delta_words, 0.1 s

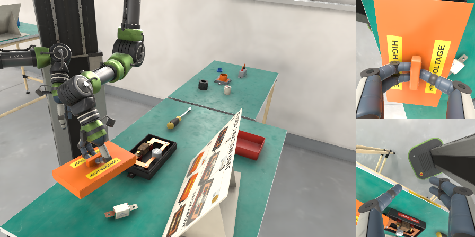R -393 555 927, 0 100 0, -19 0 98, 56, tips 0 -37 145, 12 36 146, -12 36 146. L -227 576 715, -3 100 2, 79 4 -61, 10, tips 0 13 128, 12 -14 130, -12 -14 130. Base. Camera 685, 3 49 87, 100 -6 0

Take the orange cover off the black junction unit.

R right 0 close 1t500500500i500500500m500500500 L left 18 down 35 near 20 cw 2 tipleft 1 close 10t500485490i500515492m500515492 B500500500
